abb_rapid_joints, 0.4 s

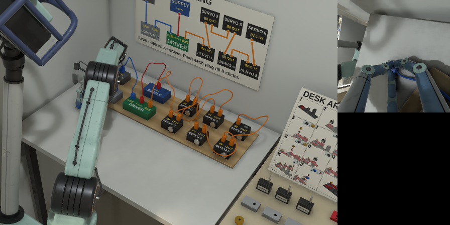R joints -30 44 57 23 107 38, 374 343 12, -75 10 -66, 65 -9 -75, 9, tips 0 -11 146, 13 1 144, -13 1 144. Torso joints 55. Base. Camera -637 -673 1152, 66 40 -64, 56 -83 5
MoveAbsJ [-30.3,43.9,56.6,22.8,106.7,38.3], vmax, fine, tool0;
g_MoveTo 8.8;
Set_thumb [0.0,-10.6,145.5];
Set_index [13.4,1.3,143.9];
Set_middle [-13.0,1.5,144.0];
Set_torso [55.3];
Set_base [0.0,0.0,0.0];

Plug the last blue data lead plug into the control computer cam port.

MoveAbsJ [-30.4,44.0,57.3,22.4,105.7,38.2], vmax, fine, tool0;
g_MoveTo 16.1;
Set_thumb [0.0,-22.3,143.4];
Set_index [-10.6,-6.7,128.9];
Set_middle [12.0,-6.6,128.0];
Set_base [0.1,0.0,0.0];
